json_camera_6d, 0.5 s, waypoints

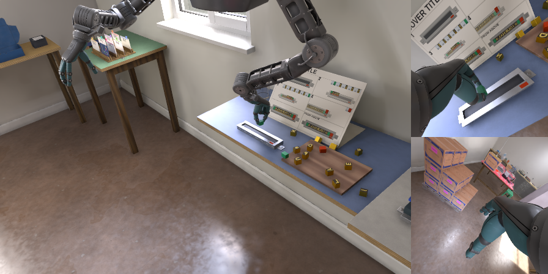R -477 -232 1276, 13 82 56, -68 49 -54, 96, tips 15 -12 123, 21 106 124, 4 106 125, -13 107 122. L 252 -75 1514, 1 87 49, -84 28 -47, 9, tips 15 -30 124, 15 -65 125, 7 -45 64, -10 -42 56. Base. Camera 891, -14 -82 -56
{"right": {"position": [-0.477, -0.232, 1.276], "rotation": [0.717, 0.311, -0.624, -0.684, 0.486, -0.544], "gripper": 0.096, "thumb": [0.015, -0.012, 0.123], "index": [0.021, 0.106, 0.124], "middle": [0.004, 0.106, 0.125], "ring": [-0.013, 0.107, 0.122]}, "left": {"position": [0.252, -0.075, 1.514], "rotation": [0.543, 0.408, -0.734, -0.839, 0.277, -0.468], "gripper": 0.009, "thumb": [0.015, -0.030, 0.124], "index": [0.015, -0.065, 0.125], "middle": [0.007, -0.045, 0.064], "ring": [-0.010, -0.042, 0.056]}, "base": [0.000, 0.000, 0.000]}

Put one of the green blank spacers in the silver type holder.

{"right": {"position": [-0.477, -0.232, 1.276], "rotation": [0.717, 0.310, -0.625, -0.684, 0.486, -0.544], "gripper": 0.096, "thumb": [0.015, -0.012, 0.123], "index": [0.021, 0.106, 0.124], "middle": [0.004, 0.106, 0.125], "ring": [-0.013, 0.107, 0.122]}, "left": {"position": [0.186, -0.092, 1.588], "rotation": [0.566, 0.402, -0.720, -0.824, 0.265, -0.500], "gripper": 0.000, "thumb": [0.015, -0.042, 0.120], "index": [0.017, -0.052, 0.121], "middle": [0.007, -0.045, 0.064], "ring": [-0.010, -0.043, 0.055]}, "base": [0.000, 0.000, -0.001]}
